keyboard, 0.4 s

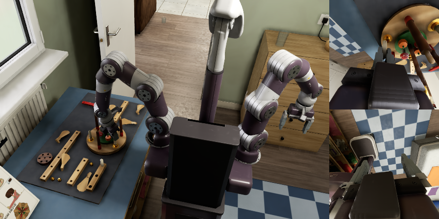R 632 858 915, 0 100 0, 98 0 -21, 94. L -205 1049 1003, 19 97 16, -69 1 73, 12. Base. Camera 1166, 3 65 76, 100 -5 0

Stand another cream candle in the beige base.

R> w1 L> a1 f4 w8 q1 x12
